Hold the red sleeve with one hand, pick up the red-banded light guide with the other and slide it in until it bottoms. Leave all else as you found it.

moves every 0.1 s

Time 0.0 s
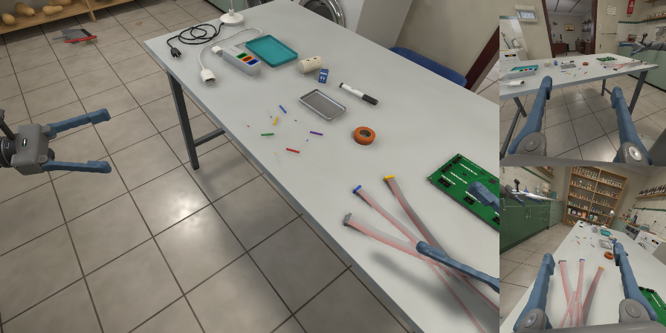C551 R586614315437507578569459560124e617608182 L426613361596507526524518405124e370597262

L500500500500500500460
L505501501499500503460
L512504502497500508460
L524508505494499517460
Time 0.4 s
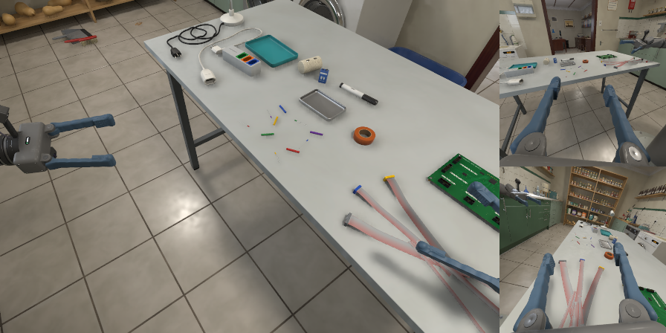C551 R586614315437507578569459560124e617608182 L428614361596513526523518404085e369597262

L536512507491499525460
L546514509489499532463
L550515510488498535500
L549514509489498535500e495461546
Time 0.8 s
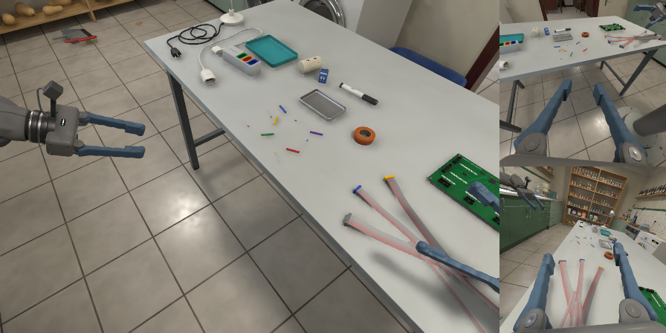C551 R586614315437507578569459560124e617608182 L444619365585548522518511402047e364585269

L543513508490498532500e506474550
L539512508490498530500e518488552
L538512509490497529500e528499556
L544512510490495529500
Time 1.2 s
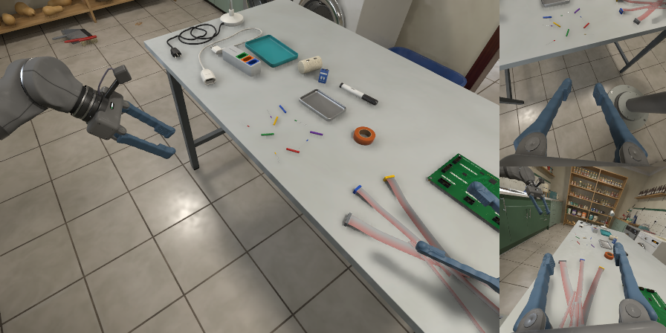C551 R586614315437507578569459560124e617608182 L457624367563576515517505402047e368580286

L551512512490491528500
L557512514492486522500
L559511515494481514500
L560512514497477506500
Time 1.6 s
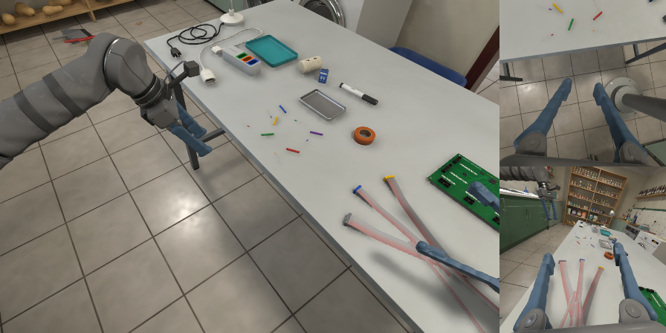C551 R586614315437507578569459560124e617608182 L476628372541590514533500406047e386584307

L561512514500475501500
L562513514502473499500
L562512514502473498500e550517519
L562512514502472497500e549506522
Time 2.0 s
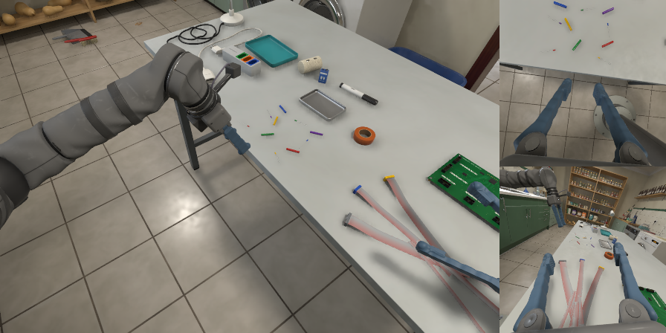C551 R586614315437507578569459560124e617608182 L496633377535590526560500420047e403591315

L562512513503472497500e549496525
L562513513503472497500e552489527
L561513513503473498500e556485526
L558512513503474498500e558477527
